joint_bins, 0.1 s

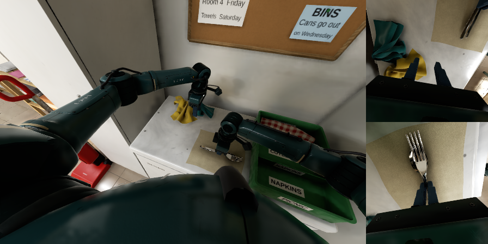R joints 60 21 -86 89 62 -84 -15, 434 -52 34, 1 -1 -100, -99 11 -1, 7. L joints 77 16 -86 60 -100 84 -53, 574 102 124, -1 -1 -100, -99 12 0, 40. Torso joints 506. Base. Camera 103 24 581, 62 20 -75, 31 -95 0

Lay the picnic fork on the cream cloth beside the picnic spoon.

128 128 128 127 128 129 128 1 128 128 128 128 128 128 128 92 128 128 128 128
